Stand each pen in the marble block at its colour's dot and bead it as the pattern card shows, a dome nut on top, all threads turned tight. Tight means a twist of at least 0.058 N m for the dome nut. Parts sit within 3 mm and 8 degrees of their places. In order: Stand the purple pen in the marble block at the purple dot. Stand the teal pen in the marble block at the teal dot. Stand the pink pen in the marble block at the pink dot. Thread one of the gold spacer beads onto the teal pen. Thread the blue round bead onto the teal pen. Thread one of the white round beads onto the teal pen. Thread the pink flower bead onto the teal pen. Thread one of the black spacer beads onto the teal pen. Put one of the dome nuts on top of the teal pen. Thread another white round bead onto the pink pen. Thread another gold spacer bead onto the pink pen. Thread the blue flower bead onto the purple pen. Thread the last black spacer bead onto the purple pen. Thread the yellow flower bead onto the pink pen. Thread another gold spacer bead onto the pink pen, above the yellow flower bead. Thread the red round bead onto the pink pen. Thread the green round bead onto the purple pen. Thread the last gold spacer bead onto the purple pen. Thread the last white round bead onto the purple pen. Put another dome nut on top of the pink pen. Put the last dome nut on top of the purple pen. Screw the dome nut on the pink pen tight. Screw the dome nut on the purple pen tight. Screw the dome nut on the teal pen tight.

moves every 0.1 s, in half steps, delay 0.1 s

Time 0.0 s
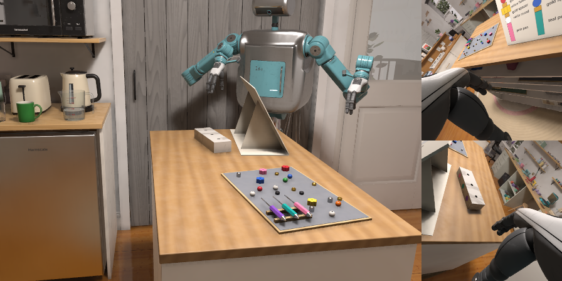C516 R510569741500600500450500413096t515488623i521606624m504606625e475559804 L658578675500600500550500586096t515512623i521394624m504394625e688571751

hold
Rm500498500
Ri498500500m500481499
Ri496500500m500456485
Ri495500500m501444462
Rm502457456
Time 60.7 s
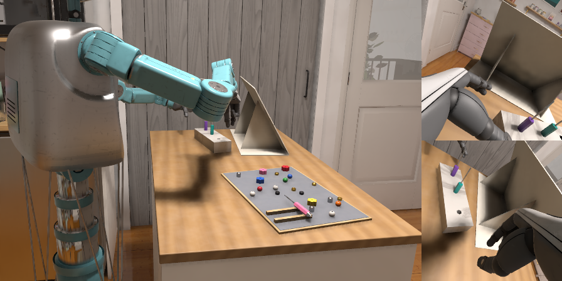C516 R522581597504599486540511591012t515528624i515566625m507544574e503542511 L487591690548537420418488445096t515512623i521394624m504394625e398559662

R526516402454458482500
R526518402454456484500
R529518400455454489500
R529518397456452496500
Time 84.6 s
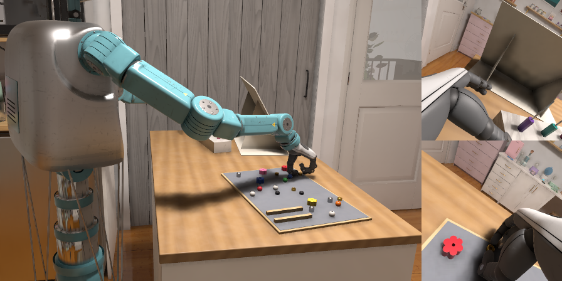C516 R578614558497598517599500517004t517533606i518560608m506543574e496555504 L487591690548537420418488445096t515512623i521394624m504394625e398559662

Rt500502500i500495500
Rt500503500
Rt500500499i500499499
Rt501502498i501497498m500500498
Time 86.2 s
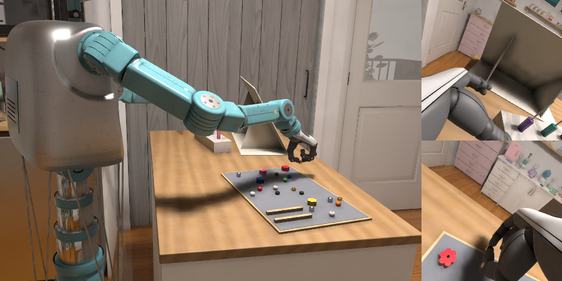C516 R577598559496599517598500519002t518534606i518558608m506543568e499549500 L487591690548537420418488445096t515512623i521394624m504394625e398559662

R495390510500494500500
R494392508500494500500i501497499
R494390508500492500500t500503499m500501499
R494390508t500502499
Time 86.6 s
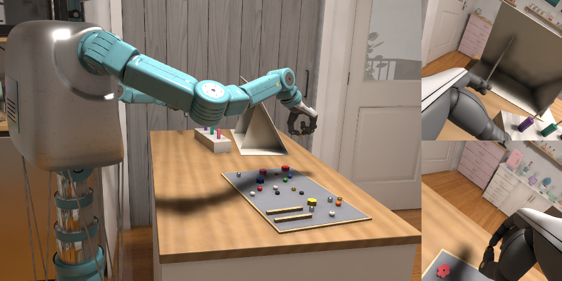C516 R576574561496599516597500524002t518534606i519557608m506544568e502541498 L487591690548537420418488445096t515512623i521394624m504394625e398559662

R494390508500494500500i500498499
R494392508500494503500m500500501
R495392510500492503500
R490394516500492500500e517448522
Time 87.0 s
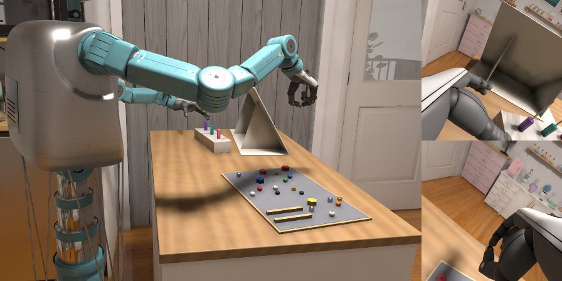C516 R575551562495599516596501528002t518534606i519557608m506544568e505532501 L487591690548537420418488445096t515512623i521394624m504394625e398559662

R480402529500492500500
R463426549500490500500
R447460570500486500500
R437484583500484500500
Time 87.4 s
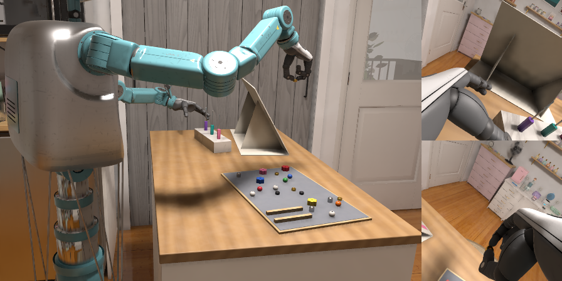C516 R567535572494599516594500535002t518534606i519558608m506544568e508525508 L487591690548537420418488445096t515512623i521394624m504394625e398559662

R435496587500484500500
R435500587500486500500i500497498
R434502588500486500500
R432500587501486501500
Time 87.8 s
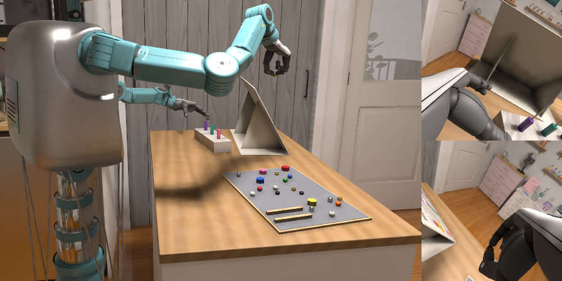C516 R553535590493599515589500545002t518534606i518558608m506544568e508527517 L487591690548537420418488445096t515512623i521394624m504394625e398559662

R432500587501484501500
R435500587499484501500e495494555
R435500587500486500500
R434500588500486500500
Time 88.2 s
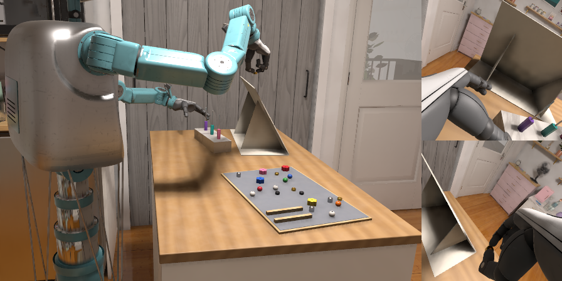C516 R538535609491599514584500555002t518534606i518558608m506544568e506527529 L487591690548537420418488445096t515512623i521394624m504394625e398559662

R434500588501486501500
R435498587501486501500
R432500587500484500500
R432504587501484499500
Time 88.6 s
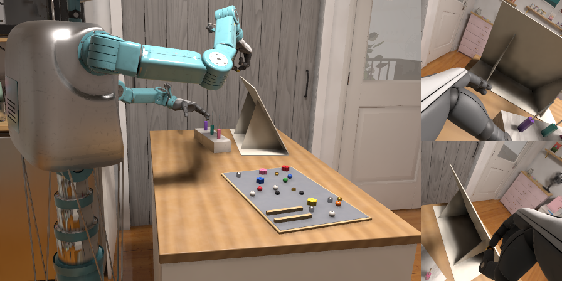C516 R524535627488599512577501564002t518534606i518558608m506544568e502525544 L487591690548537420418488445096t515512623i521394624m504394625e398559662

R435510587501484499500
R444532576500486500500
R458564556500488500500e480524529
R472590535501490499500
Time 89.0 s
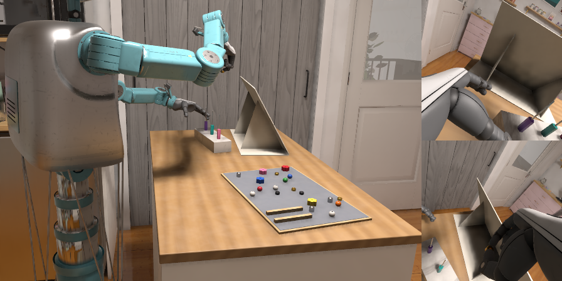C516 R512542643488599511570501571002t518534606i518558608m506544568e497527554 L487591690548537420418488445096t515512623i521394624m504394625e398559662

R483602520503492500500
R488608516501494501500
R489608515500494500500
R489598512500494500500
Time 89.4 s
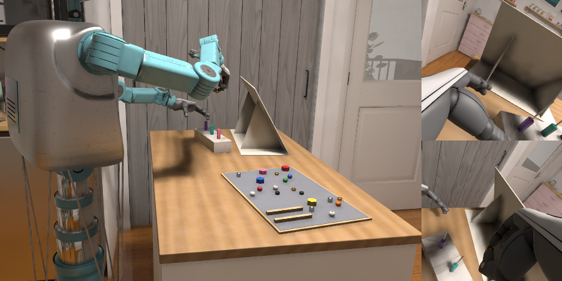C516 R508564647487599511566501575002t518534606i518558608m506544568e494539554 L487591690548537420418488445096t515512623i521394624m504394625e398559662

R492582509500496500500
R495554507501496499500
R497526503
hold
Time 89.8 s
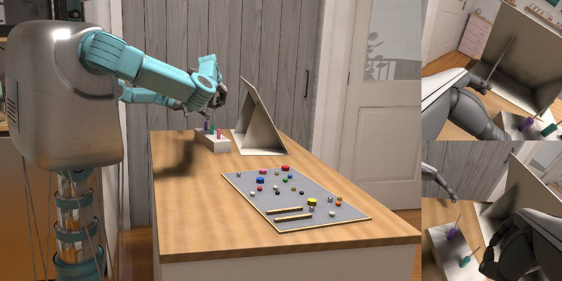C516 R507577648487599511564500577002t518534606i518558608m506544568e491545553 L487591690548537420418488445096t515512623i521394624m504394625e398559662

hold
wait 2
R495498507
R492500512499502501500
R489500515
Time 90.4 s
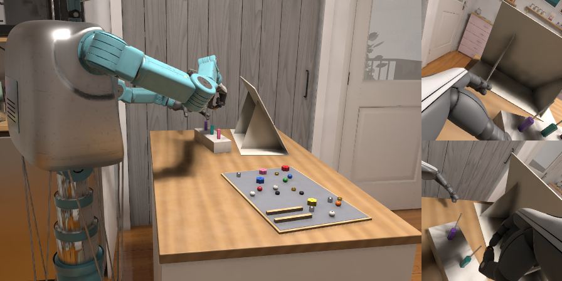C516 R506577649487599511564500577002t518534606i518558608m506544568e491545554 L487591690548537420418488445096t515512623i521394624m504394625e398559662

R491500514
R494502508
R497504503
R500506500
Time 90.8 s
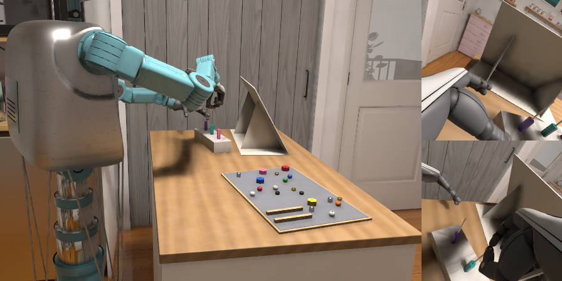C516 R505577651487599510565501576002t518534606i518558608m506544568e489544556 L487591690548537420418488445096t515512623i521394624m504394625e398559662

R500508500
R500508500
R500508500
hold
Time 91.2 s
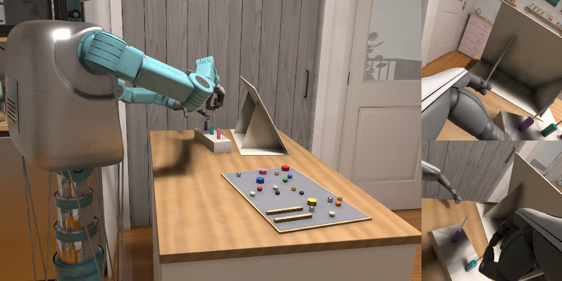C516 R505578651486599510565501576002t518534606i518558608m506544568e489545556 L487591690548537420418488445096t515512623i521394624m504394625e398559662

hold
hold
R500518500e502504493
R499538499
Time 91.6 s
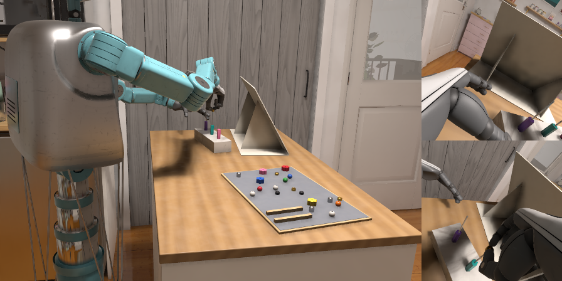C516 R505579651487599510565501576002t518534606i518558608m506544568e489545556 L487591690548537420418488445096t515512623i521394624m504394625e398559662

R499548499
R499548499
R499546499
R500540500
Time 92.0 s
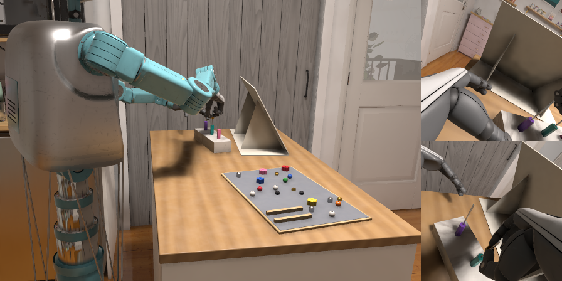C516 R505589651487599510565501576002t518534606i518558608m506544568e488550555 L487591690548537420418488445096t515512623i521394624m504394625e398559662

R499524501
R500508500
hold
hold
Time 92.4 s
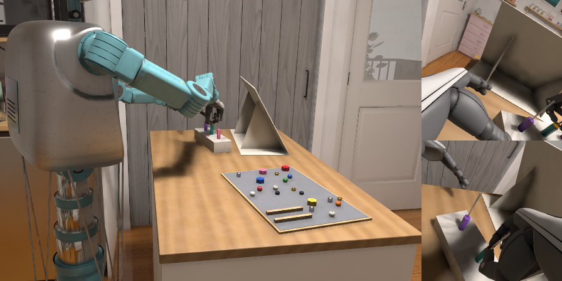C516 R505593651487599510565501576002t518534606i518558608m506544568e487551555 L487591690548537420418488445096t515512623i521394624m504394625e398559662

Rt499501500i500498499
Rt501500500i500499500
Rt500499500i500501500
Rt501498500i500502500
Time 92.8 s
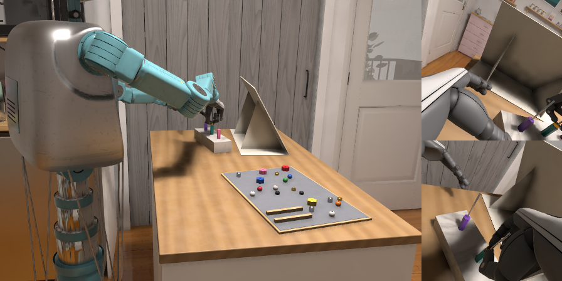C516 R505593651487599510565501576002t518533607i518557608m506544568e487551555 L487591690548537420418488445096t515512623i521394624m504394625e398559662

Rt500497500i500504500
Rt499493501i499509500m500500502
Rt499495501m500499504
Rt499497500m500499505
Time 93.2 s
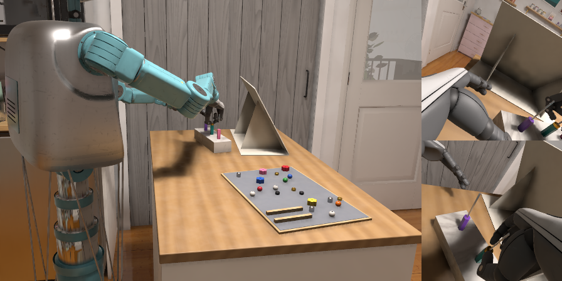C516 R505593651487599510565501576012t517527607i518565608m506544570e487551555 L487591690548537420418488445096t515512623i521394624m504394625e398559662

Rm500500504
Rt500500499
R500486500
R500458500m500500501
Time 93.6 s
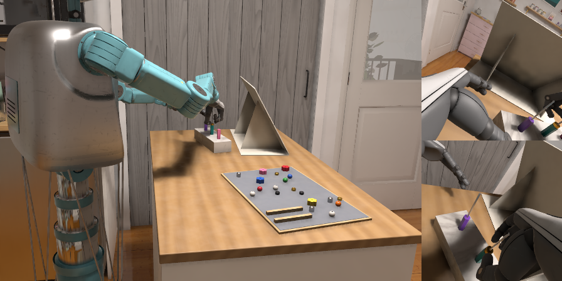C516 R505592651487599510565501576013t517527606i517567608m506544574e487551555 L487591690548537420418488445096t515512623i521394624m504394625e398559662

R500436500
R500428500
R500426500
R500424500
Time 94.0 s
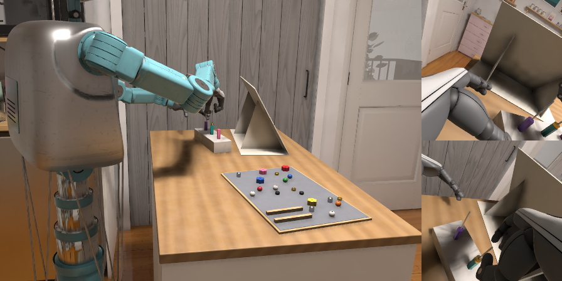C516 R505578651487599511565501576013t517527606i517567608m506544574e490545556 L487591690548537420418488445096t515512623i521394624m504394625e398559662

R500420497501502501500e515460505
R503412492501508501500e517454504
R508402485500514500500
R511396482499518499500
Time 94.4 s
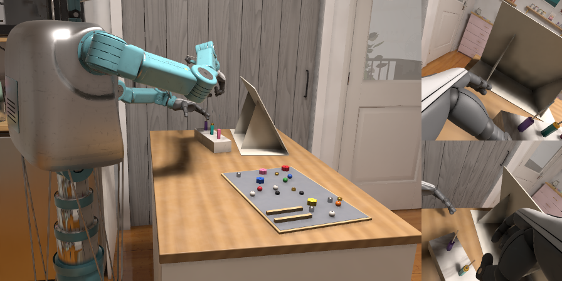C516 R505559649487598512569500573013t517527606i517567608m506544574e493536557 L487591690548537420418488445096t515512623i521394624m504394625e398558662

R514394477500520500500
R518396468499522501500
R529416451499522501500
R543446428500520500500e534470451
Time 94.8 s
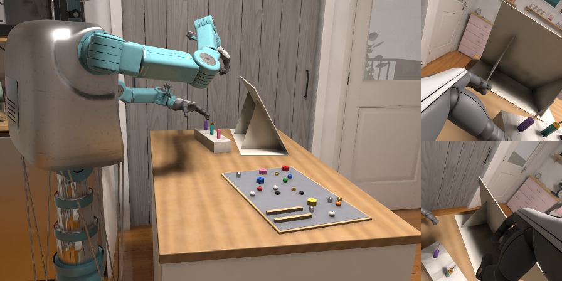C516 R510538642489598514579501561013t517527606i517567608m506544574e496526556 L487591690548537420418488445096t515512623i521394624m504394625e398558662

R552474411500518500500e543482425
R556492403499518501500e539496420
R556500403499516501500e530508423
R557502404499516499500
